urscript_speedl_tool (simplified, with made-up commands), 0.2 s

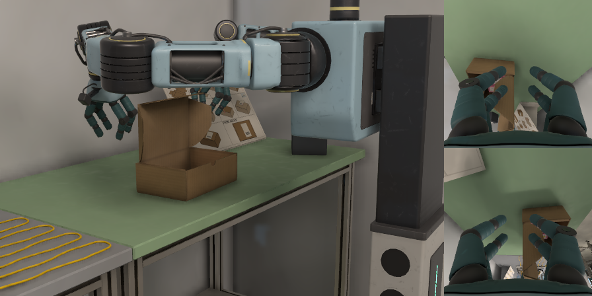R -42 242 1735, -24 95 -21, 77 5 -64, 36, tips 18 -26 131, 19 26 132, -19 26 131, -19 -26 131. L -252 244 1397, 8 95 30, -91 -5 41, 36, tips 19 26 131, 19 -26 131, -19 -26 131, -19 26 131. Base. Camera 417, 0 20 98, 100 0 0

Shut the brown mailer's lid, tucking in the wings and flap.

right: speedl(in_tool([-0.014, -0.002, -0.010, 0.06, -0.01, -0.05]), a=5)
right: rq_move(174)
right: set_thumb([0.000, 0.000, 0.000])
right: set_index([0.000, 0.000, 0.000])
right: set_middle([0.000, 0.000, 0.000])
right: set_ring([0.000, 0.000, 0.000])
left: speedl(in_tool([-0.021, 0.001, -0.010, -0.05, -0.02, 0.09]), a=5)
left: rq_move(173)
left: set_thumb([0.000, 0.000, 0.000])
left: set_index([0.000, 0.000, 0.000])
left: set_middle([0.000, 0.000, 0.000])
left: set_ring([0.000, 0.000, 0.000])
set_base([0.000, 0.000, 0.00])
